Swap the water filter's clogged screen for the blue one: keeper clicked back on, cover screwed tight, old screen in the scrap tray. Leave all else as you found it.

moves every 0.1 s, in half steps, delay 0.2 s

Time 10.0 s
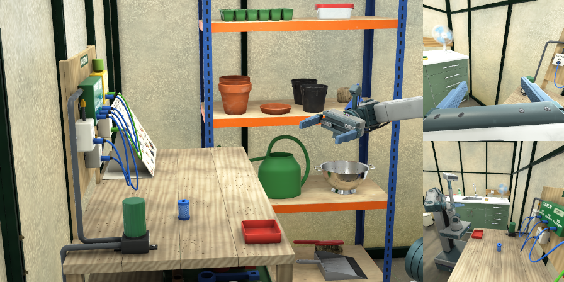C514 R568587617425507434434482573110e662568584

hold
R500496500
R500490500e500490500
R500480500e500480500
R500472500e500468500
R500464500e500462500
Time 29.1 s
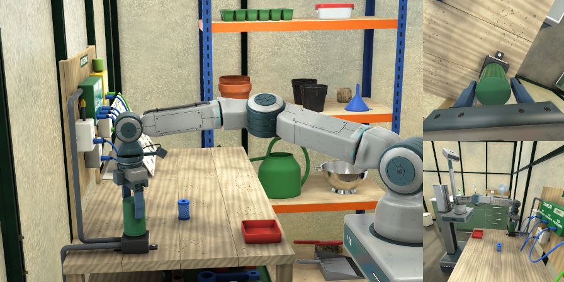C514 R446638608500600500532500405068e533573613

R502500499499610503500
R501500502499612503500
R499500503501612502500e498492494
R500498500500612500500
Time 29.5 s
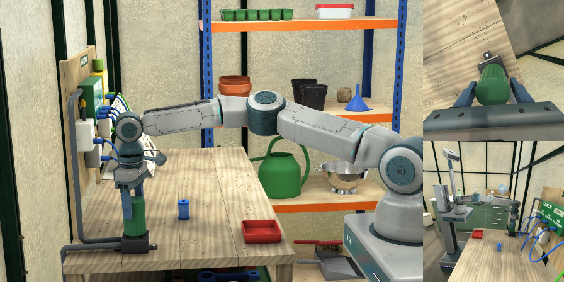C514 R446638608500600500455500411068e534571612

R500500500500612500500
R500498500501612502500e500490496
R499498498501610502500
R501500502501610502500
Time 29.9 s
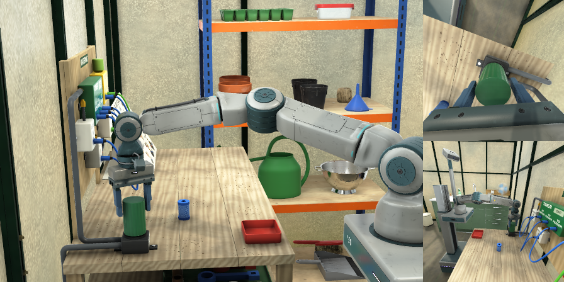C514 R445637608500600500404500471068e533569611

R500500500501612502500e502488495
R502500499501612502500
R500500500501612502500
R500498500499608503500e500488496
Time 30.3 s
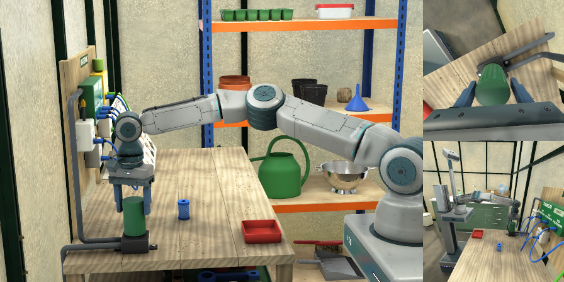C514 R446638608500600500408500539068e533568610

R499500498499574503500
R501500502500532500500
hold
R499500498500500500460
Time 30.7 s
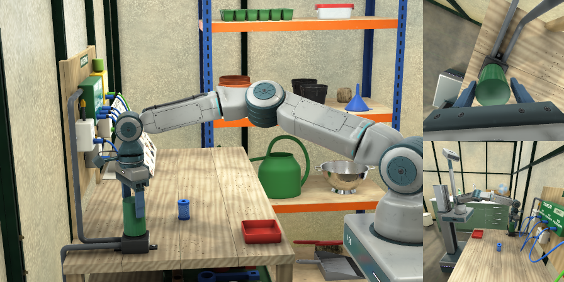C514 R446638609500600500449500586068e533565609

R500500500500500500460
R499498503500500500460
R499498503500500500490
R499498503500496500490
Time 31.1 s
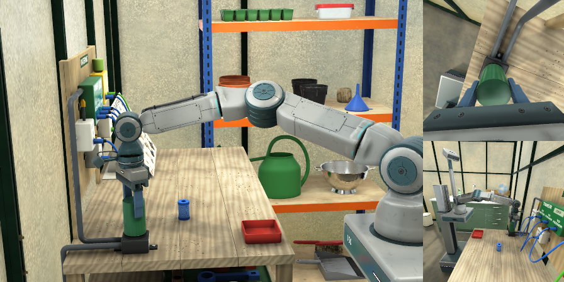C514 R446638608500600500450500586057e533565608

R499498503500464500490
R499498503500422500500
R499498503500396500500e500514511
R499498503499388498500
R499498503499386498500
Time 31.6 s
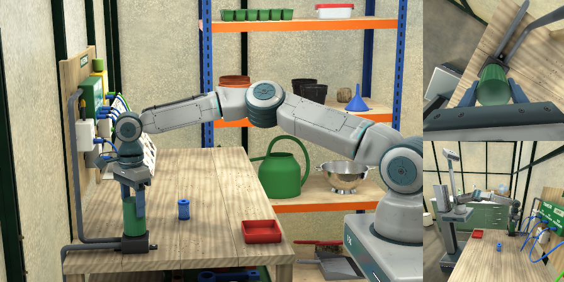C514 R446638608500600500423500564057e533566609

R499498503499386498500e500514506
R499498503501386497500
R499498503501388497500
R497500503501388497500e496516501
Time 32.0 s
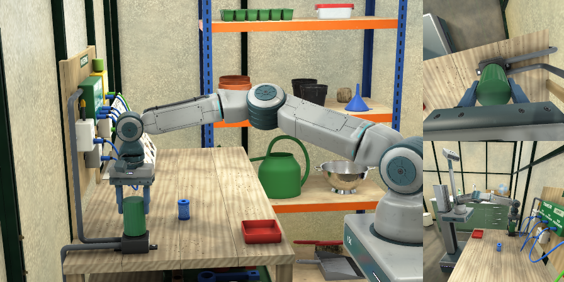C514 R446637608499600500401499489057e534569612

R497500503501386497500
R497500503503386497500
R497500503503386497500e493514498
R497500503503386497500
